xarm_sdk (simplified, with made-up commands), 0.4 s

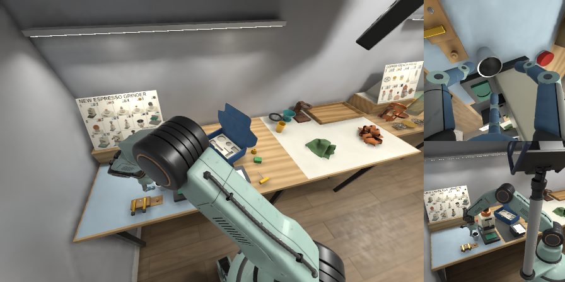R 469 341 907, 25 -24 -94, 66 -67 35, 80, tips 0 -48 147, 42 24 147, -42 24 147. Base. Camera 47 187 1557, 66 -20 -72, -29 -96 0
arm.set_servo_cartesian([468.6, 341.2, 906.8, 159.7, -0.5, 44.5])
arm.set_gripper_position(481)
arm.move_thumb(0.0, -48.0, 146.8)
arm.move_index(42.2, 24.2, 146.9)
arm.move_middle(-41.7, 23.8, 146.6)
base.move(0.0, 0.0, 0.0)

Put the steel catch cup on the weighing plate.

arm.set_servo_cartesian([468.9, 343.0, 897.3, 159.7, -0.4, 44.5])
arm.set_gripper_position(429)
arm.move_thumb(0.0, -43.0, 146.8)
arm.move_index(38.2, 22.2, 146.9)
arm.move_middle(-37.7, 21.8, 146.6)
base.move(0.1, 0.1, 0.0)
